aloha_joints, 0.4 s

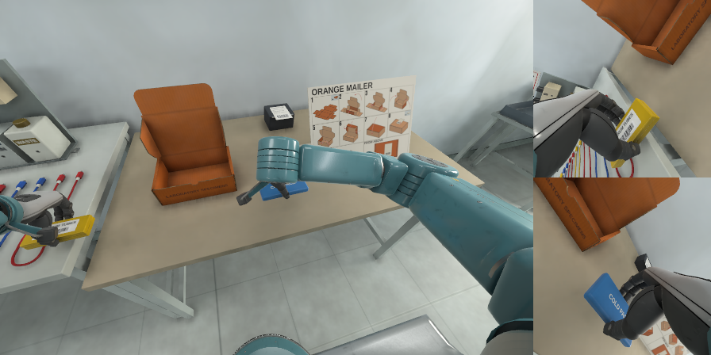R joints 73 28 -71 120 29 -115 62, 484 -143 120, 0 -34 -94, 100 1 0, 52, tips 15 12 124, 21 78 125, 4 79 125. L joints 77 76 -75 125 43 -75 49, 483 381 122, 0 29 -96, -100 -1 0, 42, tips 16 -15 124, 21 -71 125, 4 -71 125. Torso joints 260. Base. Head -14 47. Camera 163 -19 515, 66 -17 -73, -25 -97 0
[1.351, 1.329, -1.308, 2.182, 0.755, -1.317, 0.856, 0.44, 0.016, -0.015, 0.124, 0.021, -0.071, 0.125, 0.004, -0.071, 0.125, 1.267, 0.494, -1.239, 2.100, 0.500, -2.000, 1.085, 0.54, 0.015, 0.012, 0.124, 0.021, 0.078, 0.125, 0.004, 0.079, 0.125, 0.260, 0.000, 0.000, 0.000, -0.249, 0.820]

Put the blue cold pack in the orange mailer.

[1.352, 1.332, -1.307, 2.189, 0.757, -1.321, 0.857, 0.28, 0.017, -0.047, 0.116, 0.020, -0.052, 0.120, 0.004, -0.061, 0.121, 1.268, 0.494, -1.237, 2.106, 0.502, -2.006, 1.087, 0.39, 0.018, 0.047, 0.116, 0.020, 0.056, 0.120, 0.004, 0.066, 0.122, 0.260, 0.094, 0.017, -0.002, -0.251, 0.819]
